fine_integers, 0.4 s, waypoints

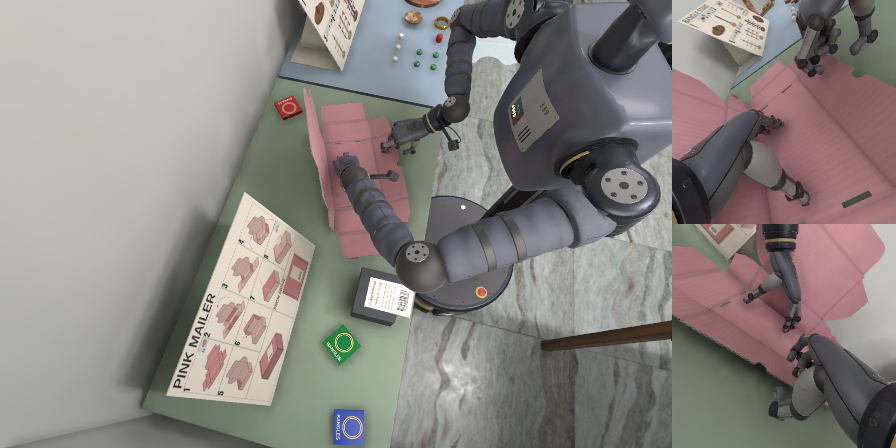R 318 -153 26, 20 1 -98, 98 5 20, 27, tips 17 19 106, 16 78 108, 6 44 74, -10 40 66, -21 39 60. L 464 -72 13, 2 -3 -100, -5 100 -3, 96, tips 17 15 122, 22 -105 124, 7 -112 124, -12 -107 122, -28 -104 102. Base. Camera 546 470 973, -3 -38 -92, -100 6 1
31828,-15253,2616,20565,21732,2232,2717,1684,1886,10583,1627,7846,10760,630,4359,7444,-977,4007,6580,-2143,3900,5954,46366,-7243,1321,-829,31188,-470,9600,1737,1548,12198,2154,-10519,12441,664,-11195,12408,-1250,-10688,12155,-2810,-10440,10220,0,0,0

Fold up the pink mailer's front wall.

31764,-17394,316,20449,21608,2486,3012,1638,1627,10647,1627,7858,10764,631,4359,7453,-967,4021,6508,-2067,3900,5868,45757,-6680,-706,-851,31437,17,9474,2493,-93,12595,2144,-10626,12465,555,-8721,12713,-1250,-10689,12155,-2810,-10440,10220,-20,-1,3
